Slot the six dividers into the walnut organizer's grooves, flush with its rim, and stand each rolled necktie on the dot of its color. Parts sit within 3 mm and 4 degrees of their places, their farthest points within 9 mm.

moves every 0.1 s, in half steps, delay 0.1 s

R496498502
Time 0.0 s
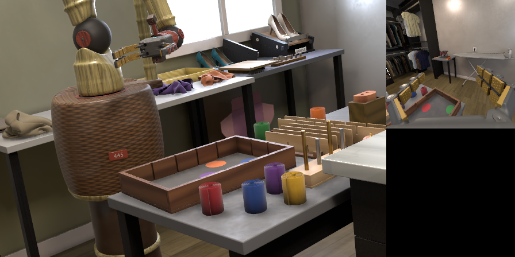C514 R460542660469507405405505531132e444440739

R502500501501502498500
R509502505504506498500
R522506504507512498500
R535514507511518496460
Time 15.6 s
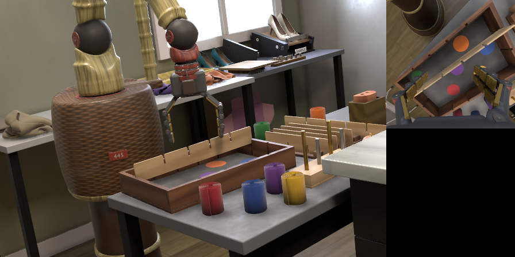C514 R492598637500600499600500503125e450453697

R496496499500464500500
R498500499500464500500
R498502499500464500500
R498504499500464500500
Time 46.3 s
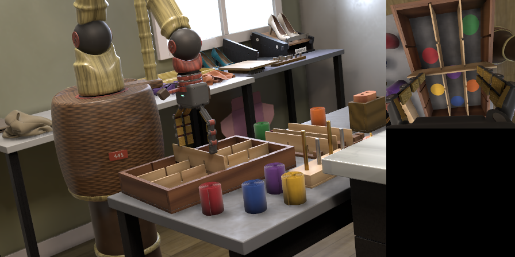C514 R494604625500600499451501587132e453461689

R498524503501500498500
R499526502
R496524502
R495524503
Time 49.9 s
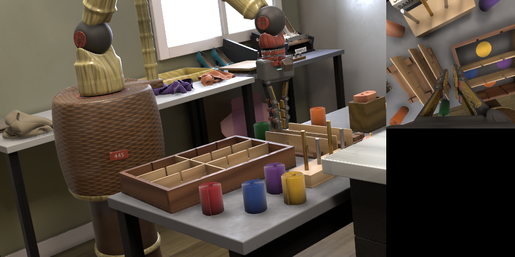C514 R553598649500600499407500464013e482469701

R550492524500464497500
R542494520501468498500
R532494515501476498500
R520494510501484498500
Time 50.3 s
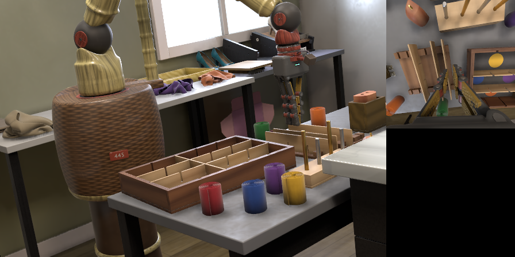C514 R564597654501600499419500441013e488472703

R506496505
hold
R497496500498500499500
hold
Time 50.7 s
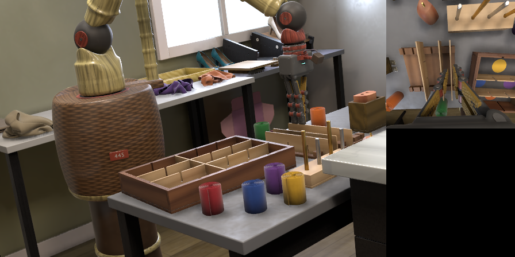C514 R567597655501600500424501435013e489474703

hold
R498500503
R497508500
R497520500
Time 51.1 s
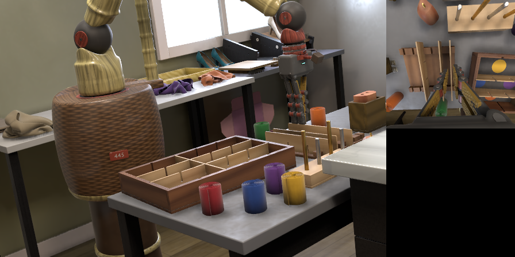C514 R567598655501600499424500435013e489473703

R497528500
R496536502
R496542502
R496542502
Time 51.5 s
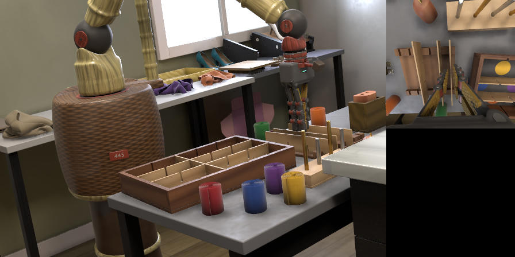C514 R567604654501600499424500435013e491477702

R499536502
R499526502
R499514502
R496504502
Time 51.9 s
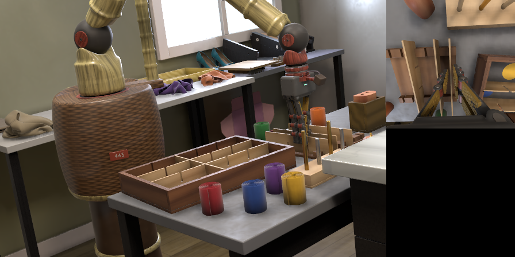C514 R567613654501600499424500435013e493482701

hold
hold
R499496502500500500487
Re497526500
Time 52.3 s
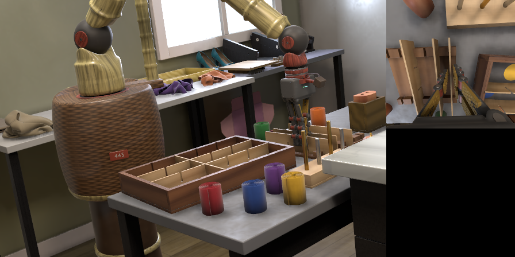C514 R567614655501600499424500435013e493483701

Re498524503
hold
hold
hold
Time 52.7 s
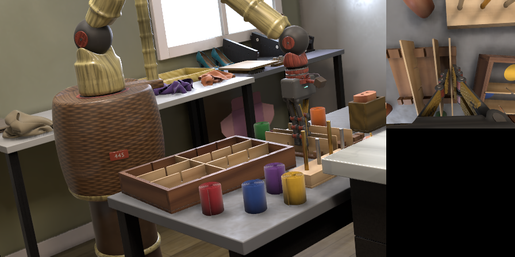C514 R567614655501600499424500435005e492484701

hold
hold
hold
hold
